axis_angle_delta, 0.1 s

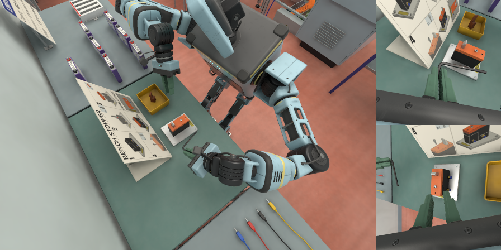R 438 -29 215, 33 45 -83, 16 -89 -42, 20. L 551 203 163, 14 -75 -65, -99 -14 -5, 4. Base. Camera 671 345 810, -28 -31 -91, -73 68 -1

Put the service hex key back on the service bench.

right position: 0.5 -5.4 -0.2; rotation: -0.93 -0.27 -0.25 12.8
left position: 4.2 0.5 -1.7; rotation: 0.47 0.42 0.78 9.4; gripper: 0.0
base: 0.0 0.0 0.0
